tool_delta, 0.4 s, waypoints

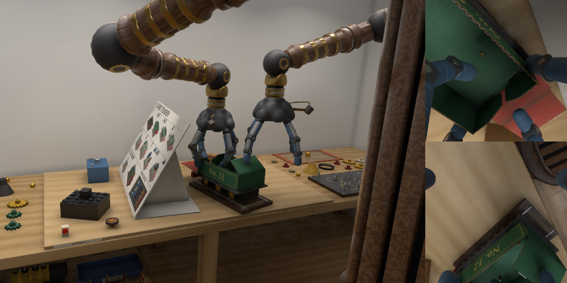R 204 320 1128, 3 100 -3, -79 0 -62, 195, tips 0 -107 179, 107 0 179, 1 108 179, -107 0 179. L 20 370 1186, 0 100 0, -79 0 -61, 111, tips 0 63 179, 47 0 178, 0 -68 178, -48 0 178. Base. Camera 479, 1 25 97, 100 -5 0

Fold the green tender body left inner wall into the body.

R482500532500508500499t500500500i500500500m498500500r500500500 L500500501500500499499t500502500i518500500m500502501r483500500 B500500500
